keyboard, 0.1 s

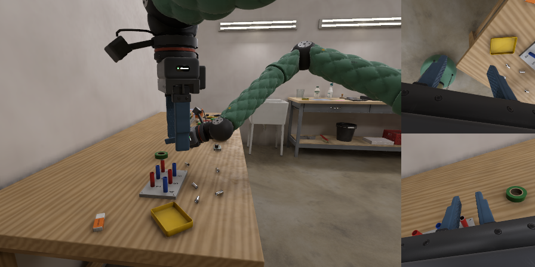R -118 234 822, -92 27 28, 28 -2 96, 27. L -39 94 355, 0 100 0, -28 0 96, 72. Camera 371, 0 25 97, 100 0 0

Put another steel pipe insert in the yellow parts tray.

R> d12 r11 w14 k1 l3 z16 L> d2 f14 w17 q4 x9
